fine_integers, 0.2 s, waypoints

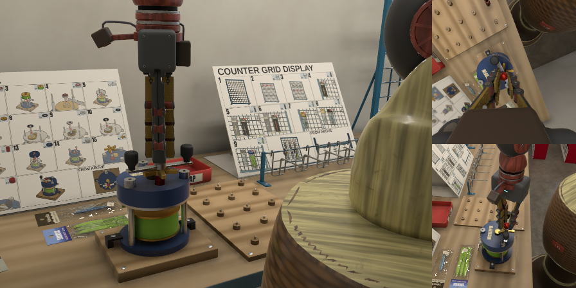R 405 -96 191, 0 0 -100, -45 89 0, 17. Camera 84 472 385, 36 -89 -28, -93 -38 2
40519,-9623,19070,-7289,30543,-21,1675

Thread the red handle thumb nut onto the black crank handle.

40474,-9637,19061,315,31328,-59,2392
